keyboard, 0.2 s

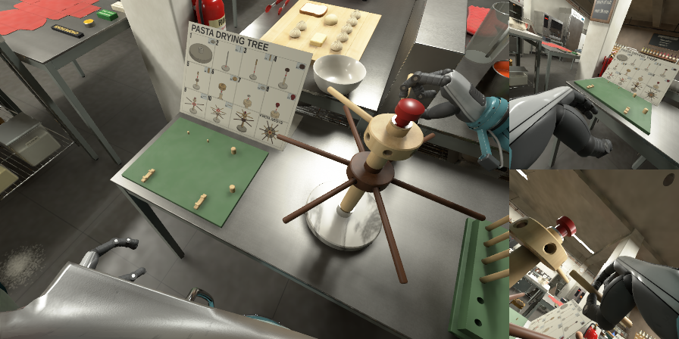R 289 323 411, -78 47 42, -40 -88 26, 0, tips 18 34 106, 19 56 108, 7 44 63. L -270 573 168, 76 50 42, 49 -1 -87, 54, tips 15 -12 124, 21 -81 125, 4 -81 125. Base. Camera 635, 0 81 59, 100 0 0

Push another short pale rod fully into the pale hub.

R> a4 s5 i1 q1 l1 x1
